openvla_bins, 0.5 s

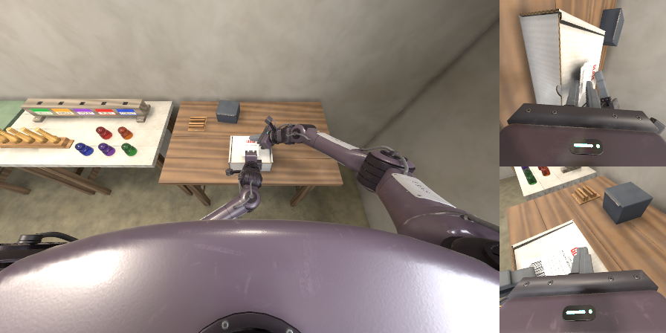R 12 -140 829, -74 -5 67, 43 -80 42, 0. L 5 -56 778, 0 -50 86, 0 -86 -50, 12. Base. Head 0 62. Camera 770, 0 -47 -88

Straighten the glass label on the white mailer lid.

128 137 123 128 128 128 0 114 141 98 128 128 128 121 128 128 128 128 128
